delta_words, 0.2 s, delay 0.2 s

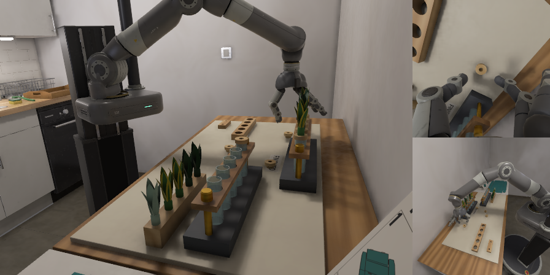R 308 281 1098, -1 100 0, 99 1 13, 59, tips 0 -42 176, 30 124 157, 0 40 178, -30 124 157. Camera 380, -2 30 95, 100 5 0

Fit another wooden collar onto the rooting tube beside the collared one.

R down 19 tipaway 0 open 1t500500500i500500500m500501499r500500500
